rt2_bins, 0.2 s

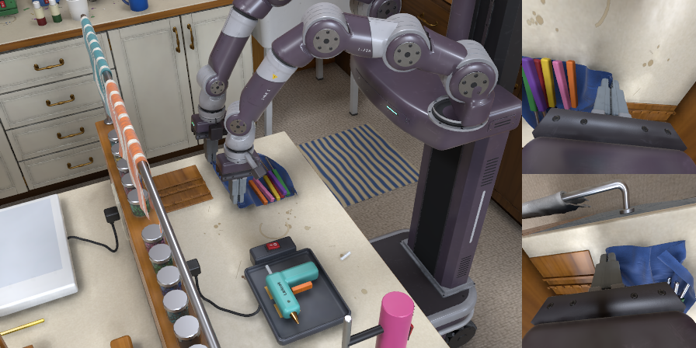R 550 -161 833, 13 0 -99, -99 -2 -13, 2. L 539 20 831, 12 2 -99, 99 2 12, 6. Base. Camera 823 1033 1780, -25 -72 -64, -93 36 -4

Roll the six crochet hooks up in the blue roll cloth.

0 132 128 121 128 126 128 245 132 129 121 127 126 128 242 128 128 128
